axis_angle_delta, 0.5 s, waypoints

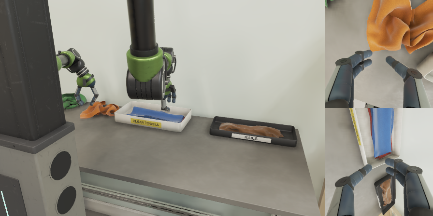R 559 -117 138, 56 0 -83, 83 0 56, 30, tips 0 -24 145, 12 22 147, -12 23 147. L 557 335 85, -4 8 -100, 41 -91 -8, 31, tips 0 25 146, 12 -23 147, -12 -23 147. Base. Camera -494 -514 566, 86 35 -37, 38 -93 0

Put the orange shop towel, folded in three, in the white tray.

right gripper: 3.0; thumb: 0.0 0.0 0.0; index: 0.0 0.0 0.0; middle: 0.0 0.0 0.0
left position: 0.7 1.7 -5.1; rotation: -0.17 -0.11 0.98 16.0; gripper: 3.1; thumb: 0.0 0.0 0.0; index: 0.0 -0.1 0.0; middle: 0.0 0.0 0.0
base: 0.0 0.0 0.0
